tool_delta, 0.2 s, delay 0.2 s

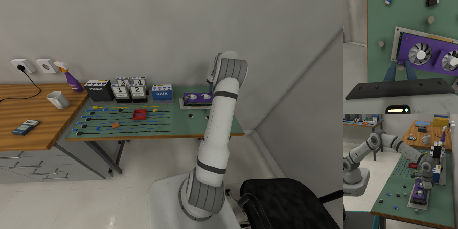R 302 498 722, 0 100 0, -95 0 -31, 26. Camera 590, 0 72 69, 100 0 0

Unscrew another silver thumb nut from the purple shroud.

R500500500500500600500
